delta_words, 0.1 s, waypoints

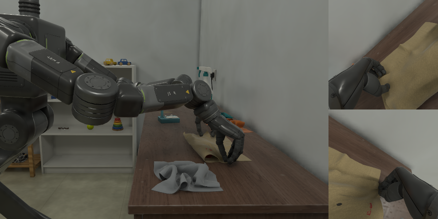R 203 292 771, 2 100 0, 99 -2 -17, 0, tips 14 36 124, 21 48 125, 4 45 124, -12 47 122, -28 49 110. L 177 290 1036, 2 100 -1, -100 2 5, 31, tips 15 -24 124, 21 -69 125, 4 -70 125, -13 -71 122, -27 -72 109. Base. Camera 1108, 0 18 98, 100 -1 0

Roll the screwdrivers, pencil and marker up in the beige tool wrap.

R down 4 near 1 tipaway 0 open 1t502513496i499495498m500499500r500500500l500500500 L right 0 tipaway 0 close 6t500496500i500503500m500504500r500505500l500504500 B500500500
